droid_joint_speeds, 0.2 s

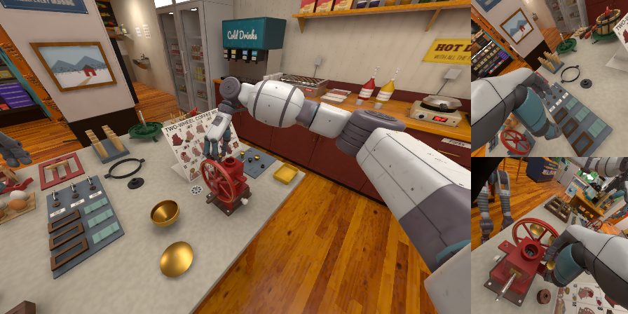R joints 109 39 -78 83 120 -90 -78, 723 -126 217, -1 0 -100, -54 84 0, 21, tips 20 35 153, 34 74 154, 7 80 154. L joints 134 79 -94 118 71 -77 51, 666 424 336, 0 0 -100, -98 -18 0, 83, tips 22 -6 153, 34 -109 155, 9 -109 154. Torso joints 451. Base. Head -18 37. Camera 213 -27 602, 76 -25 -61, -31 -95 0

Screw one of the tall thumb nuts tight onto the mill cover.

[0.05, -0.21, -0.05, -0.23, 0.04, -0.51, -0.70, 0.97, 0.017, 0.101, -0.019, -0.005, -0.040, -0.010, 0.005, -0.056, -0.018, 0.01, 0.00, 0.00, 0.02, 0.00, -0.01, 0.01, 0.31, 0.000, 0.000, 0.000, 0.000, 0.000, 0.000, 0.000, 0.000, 0.000, 0.001, 0.000, 0.000, 0.00, 0.00, 0.00]
